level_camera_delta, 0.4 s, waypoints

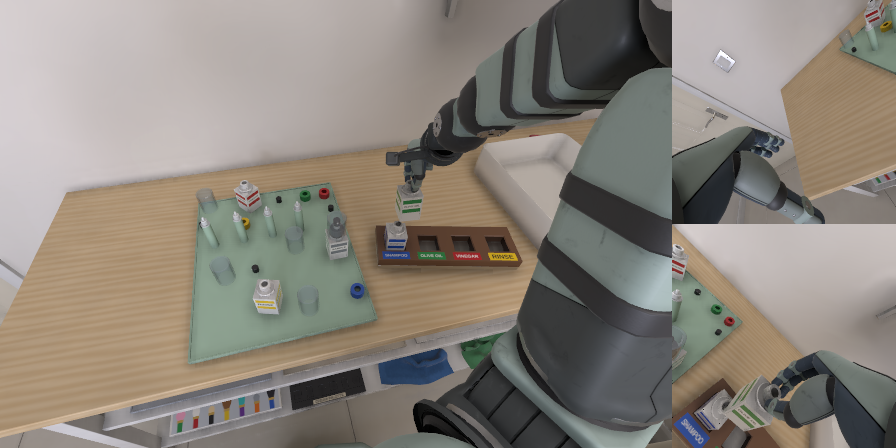R 147 395 457, 0 100 -1, -3 1 100, 11, tips 12 26 104, 19 51 106, 5 47 105, -9 36 47. L -493 394 83, 0 100 0, 54 0 -84, 81, tips 13 10 103, 18 -89 104, 3 -89 105, -11 -90 102. Base. Head -33 48. Camera 598, 0 75 66, 100 0 0

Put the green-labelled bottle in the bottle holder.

R563560491500517499489t502519493i498488496m499492496r500500500 L500500501500500500500 B500500500
